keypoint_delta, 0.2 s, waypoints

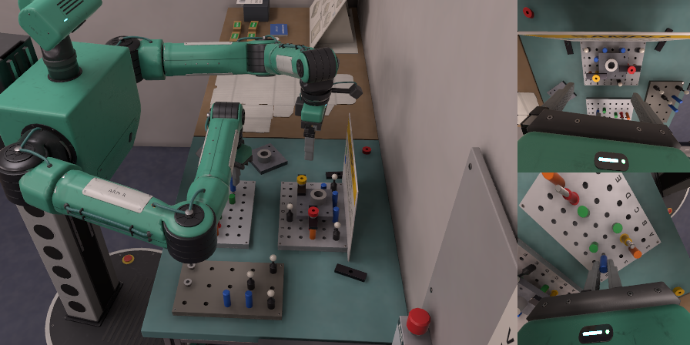R -100 950 1055, 0 100 -1, -83 0 56, 14. L 111 788 1012, 0 100 0, -24 0 -97, 110. Camera 1886, -2 66 75, 100 3 0

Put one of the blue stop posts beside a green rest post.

R499500498489500508512500493 L500500500
